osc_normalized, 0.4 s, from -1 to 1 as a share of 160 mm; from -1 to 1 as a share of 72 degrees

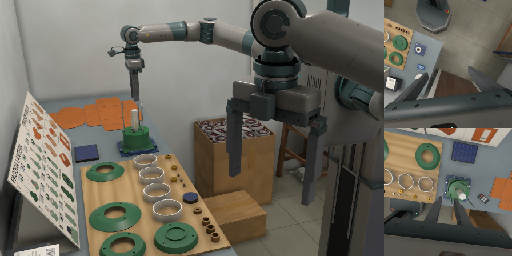R 562 -618 264, 0 -1 -100, 5 -100 1, 38. L 478 477 438, 0 0 -100, -54 84 0, 128. Base. Camera 748 1001 770, -24 -90 -38, -96 27 -2

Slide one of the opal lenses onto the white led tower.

[-0.019, 0.422, -0.305, 0.002, 0.002, 0.000, -0.21, -0.001, 0.004, -0.001, 0.000, 0.000, 0.000, -1.00, 0.000, 0.000, 0.000]
